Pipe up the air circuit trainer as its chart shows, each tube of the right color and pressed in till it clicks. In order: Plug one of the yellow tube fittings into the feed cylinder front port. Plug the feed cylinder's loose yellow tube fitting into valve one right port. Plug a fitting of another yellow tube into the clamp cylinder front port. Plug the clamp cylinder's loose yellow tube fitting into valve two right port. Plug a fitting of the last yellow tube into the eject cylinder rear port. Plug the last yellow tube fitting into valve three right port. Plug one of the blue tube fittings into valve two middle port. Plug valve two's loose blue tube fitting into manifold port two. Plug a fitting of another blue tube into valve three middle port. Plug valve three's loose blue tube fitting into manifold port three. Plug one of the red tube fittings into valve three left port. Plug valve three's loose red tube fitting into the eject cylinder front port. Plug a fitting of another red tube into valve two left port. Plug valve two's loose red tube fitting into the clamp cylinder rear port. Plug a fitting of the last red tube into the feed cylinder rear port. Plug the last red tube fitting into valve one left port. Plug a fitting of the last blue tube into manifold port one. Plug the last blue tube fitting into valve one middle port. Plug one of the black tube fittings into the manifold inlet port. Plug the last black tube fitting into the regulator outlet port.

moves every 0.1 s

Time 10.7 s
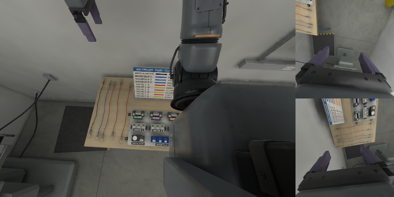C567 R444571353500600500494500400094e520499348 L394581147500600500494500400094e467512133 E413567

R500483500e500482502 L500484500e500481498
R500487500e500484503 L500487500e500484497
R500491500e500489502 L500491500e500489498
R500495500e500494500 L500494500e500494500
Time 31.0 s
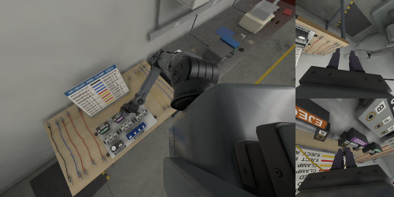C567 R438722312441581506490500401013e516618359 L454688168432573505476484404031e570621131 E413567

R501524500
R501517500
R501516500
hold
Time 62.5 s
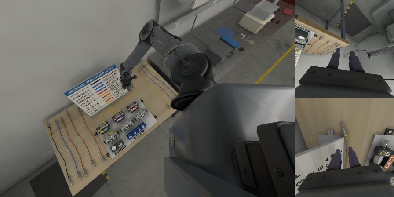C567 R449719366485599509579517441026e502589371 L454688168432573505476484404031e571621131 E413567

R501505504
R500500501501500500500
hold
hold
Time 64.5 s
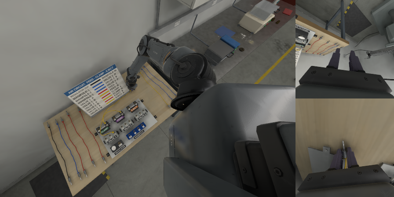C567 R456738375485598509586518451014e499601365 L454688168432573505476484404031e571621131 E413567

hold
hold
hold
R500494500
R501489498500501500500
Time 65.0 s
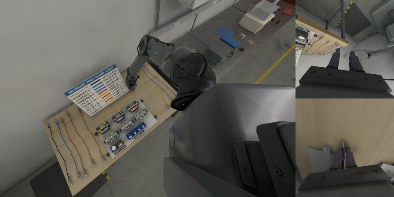C567 R456737375485598509586518451013e499600366 L454688168432573505476484404031e571621131 E413567

R509491489500507500500
R518498479499512500500
R515506483499509500500
R505510494500503500518
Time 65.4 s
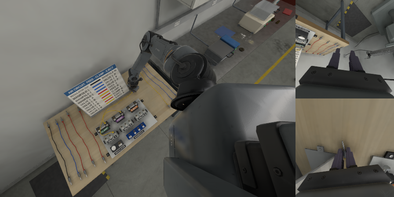C567 R461736369486598510579517441013e502598368 L454688168432573505476484404031e570621131 E413567

R499508499
R499503500500500500500
hold
hold
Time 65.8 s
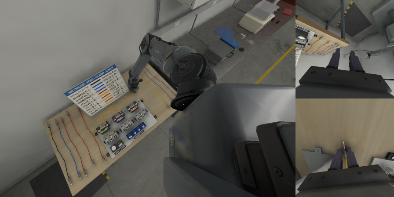C567 R461738369486598510579517441026e501600367 L454688168432573505476484404031e571621131 E413567

hold
R501498500
R501488500
R499479499501500499500
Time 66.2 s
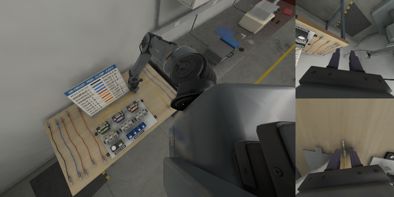C567 R461736369486598510579517441031e502598368 L454688168432573505476484404031e571621131 E413567

R495482495507501492500
R491490488513502484500e466506483
R487494484516502482500e452516470
R488494486517502481500
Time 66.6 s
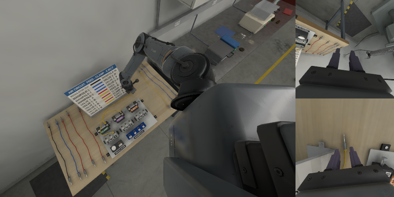C567 R458730366501597523580513441031e492599363 L454688168432573505476484404031e571621131 E413567

R490494487517502480500
R489494486517502481500
R490495487515502484500
R493496489513502486500
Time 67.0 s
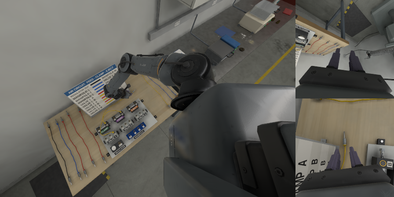C567 R453727360530583546581504441031e473610340 L454687168432573505476484404031e571621131 E413567

R495496491511502487500e478525431
R496496492507501492500e485518447
R496497495503500497500e495508475
hold
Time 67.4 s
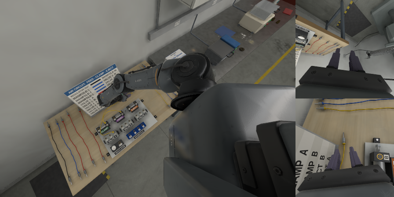C567 R451726357541574554580500440031e467617320 L454688168432573505476484404031e571621131 E413567

R501500501501500500500
hold
hold
hold
hold
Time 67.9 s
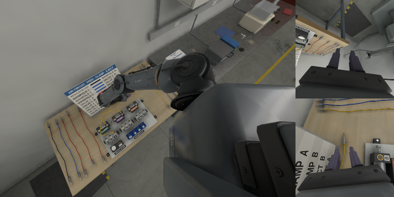C567 R451726357541573555580500440031e467617320 L454688168432573505476484404031e571621131 E413567

Re504504502
R500501500
Re506505505
R499500499e507505507
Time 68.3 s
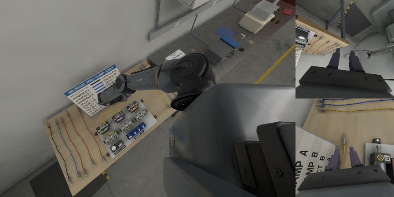C567 R451726357541573555580500440031e469619321 L454687168432573505476484404031e571621131 E413567

Re507504507
Re506504506
Re507504506
Re508504506
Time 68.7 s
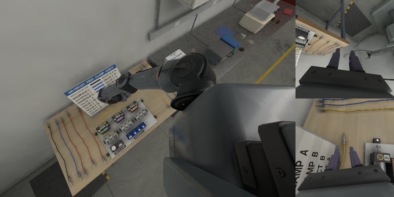C567 R451726357541573555580500440031e472621323 L454687168432573505476484404031e571621131 E413567

Re508504507
Re509505507
Re510506507
Re511506507
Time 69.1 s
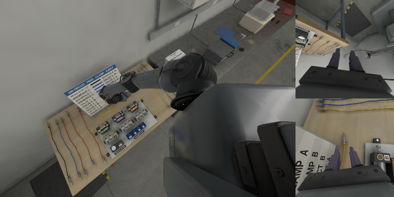C567 R451726357541573555580500440031e475623326 L454687168432573505476484404031e571621131 E413567

Re512507506
Re513507506
Re513508505
Re514509505
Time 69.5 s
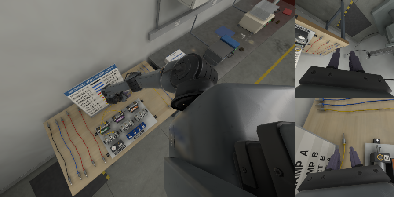C567 R451726357541573555580500440031e481626328 L454688168432573505476484404031e571621131 E413567

Re516509504
Re517510503
Re517510503
Re518510502
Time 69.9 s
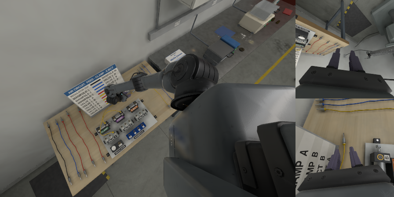C567 R451726357541573555580500440031e488630330 L454687168432573505476484404031e571621131 E413567

R504505506503500498500e509506498
R513514518509501493500e491500490
R515518523510501492500e482497485
R512519520e487498486
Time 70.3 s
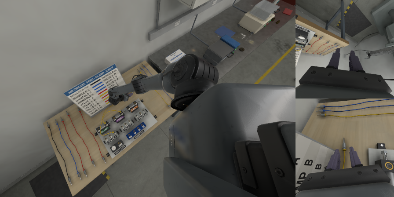C567 R456731363548564560579499439031e486631326 L454687168432573505476484404031e571621131 E413567

R508517513e493499490
R504511507e496500493
R501506502e497500495
R500504501500499501470
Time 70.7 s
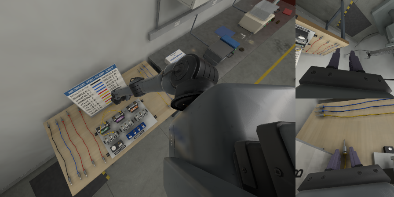C567 R458735367548563562579500439030e483631322 L454688168432573505476484404031e571621131 E413567

hold
hold
hold
hold
